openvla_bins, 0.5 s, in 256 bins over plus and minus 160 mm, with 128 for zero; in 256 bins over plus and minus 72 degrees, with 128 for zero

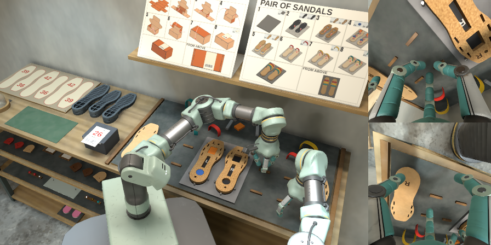R 390 296 1164, 2 74 67, -80 -39 45, 110, tips 0 -63 147, 55 31 147, -55 32 146. L 308 167 1293, 2 75 66, -77 -41 49, 20, tips 0 18 147, 15 -9 147, -15 -9 147. Base. Camera 1076, -2 -76 -65

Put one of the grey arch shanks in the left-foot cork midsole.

128 127 129 128 128 128 198 128 128 128 128 128 128 128 128 128 128 127 130 128 128 128 36 128 128 128 128 128 128 128 128 128 127 129 128
